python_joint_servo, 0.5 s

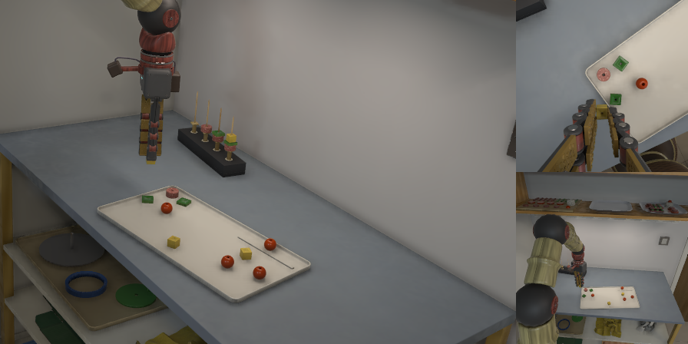R joints -14 14 29 88 -1 48 26, 594 139 107, 0 -1 -100, -20 -98 1, 16. Torso joints 29. Base. Camera 133 -1196 691, 43 81 -40, 90 -42 12
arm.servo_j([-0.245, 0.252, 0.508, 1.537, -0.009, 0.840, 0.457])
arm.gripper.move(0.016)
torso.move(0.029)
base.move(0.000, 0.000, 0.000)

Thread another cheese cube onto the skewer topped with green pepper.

arm.servo_j([-0.303, 0.520, 0.365, 1.197, 0.002, 1.048, 0.381])
arm.gripper.move(0.012)
